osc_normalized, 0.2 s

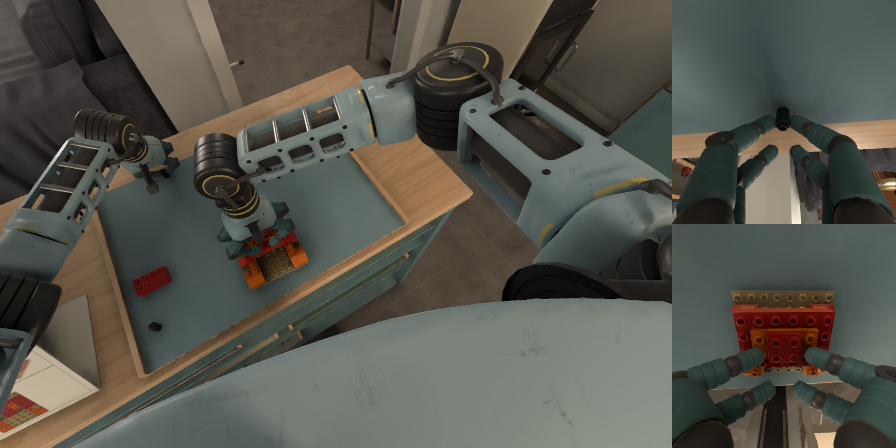R 384 36 901, -7 -4 -100, 17 -99 2, 35, tips 18 -25 111, 19 26 112, -19 16 110, -19 -16 110. L 678 229 869, 44 4 -90, -9 100 0, 13, tips 19 13 132, 19 -16 131, -19 -14 131, -19 14 131. Base. Head -19 63. Camera 114 -20 1445, 43 -15 -89, -33 -95 0

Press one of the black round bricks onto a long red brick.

[-0.026, -0.070, 0.064, -0.003, -0.006, 0.000, 0.32, 0.000, 0.006, -0.003, 0.000, -0.014, -0.013, 0.000, 0.000, 0.000, 0.000, 0.000, 0.000, 0.000, 0.000, 0.000, 0.000, 0.000, 0.000, 1.00, 0.000, -0.023, -0.014, 0.000, 0.029, -0.019, 0.000, 0.043, -0.019, 0.000, -0.043, -0.019, 0.000, 0.000, 0.000, 0.000, 0.000]
